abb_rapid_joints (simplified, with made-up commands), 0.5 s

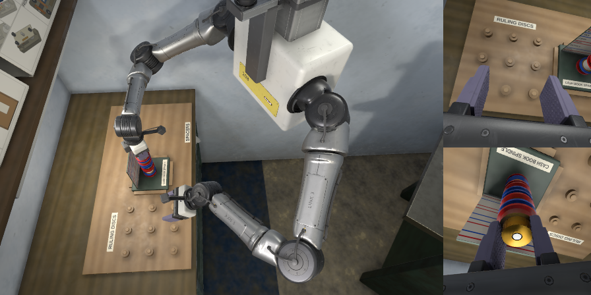R joints 51 35 -67 102 60 -95 59, 490 -159 1066, 0 0 -100, -1 100 0, 33. L joints 59 44 -93 118 12 -52 -111, 500 106 1087, 67 -37 -64, -49 -87 0, 66. Torso joints 563. Base. Camera 528 494 2068, -27 -43 -86, -85 53 -1
T_ROB_R: MoveAbsJ [51.4,34.9,-67.2,101.7,59.7,-94.7,58.7], v10, fine, tool0;
T_ROB_R: g_MoveTo 33.2;
T_ROB_L: MoveAbsJ [59.4,44.4,-92.9,118.3,12.2,-51.9,-111.3], v10, fine, tool0;
T_ROB_L: g_MoveTo 65.6;
Set_torso [563.2];
Set_base [0.0,0.0,0.0];

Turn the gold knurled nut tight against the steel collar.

T_ROB_R: MoveAbsJ [51.3,34.8,-66.9,101.7,59.6,-94.8,60.1], v10, fine, tool0;
T_ROB_R: g_MoveTo 55.2;
Set_base [0.1,0.2,0.0];
